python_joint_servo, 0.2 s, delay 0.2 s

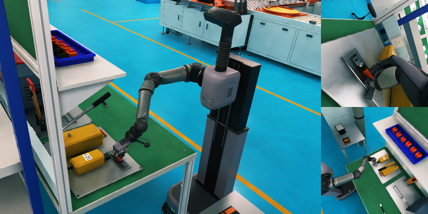R joints 91 17 59 69 52 52 -106, 651 -63 30, 8 -21 -97, 100 0 8, 12, tips 13 26 105, 20 50 106, 5 51 105, -8 37 47. Torso joints 767. Camera 1218 910 956, -56 -67 -49, -79 61 7
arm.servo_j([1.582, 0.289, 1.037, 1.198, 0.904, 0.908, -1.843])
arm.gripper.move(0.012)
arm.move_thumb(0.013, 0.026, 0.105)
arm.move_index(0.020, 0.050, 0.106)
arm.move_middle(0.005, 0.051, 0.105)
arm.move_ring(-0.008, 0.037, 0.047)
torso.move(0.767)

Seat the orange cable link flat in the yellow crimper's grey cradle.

arm.servo_j([1.582, 0.289, 1.037, 1.198, 0.904, 0.909, -1.843])
arm.gripper.move(0.022)
arm.move_thumb(0.013, 0.020, 0.105)
arm.move_index(0.020, 0.057, 0.106)
arm.move_middle(0.005, 0.056, 0.105)
arm.move_ring(-0.008, 0.036, 0.049)
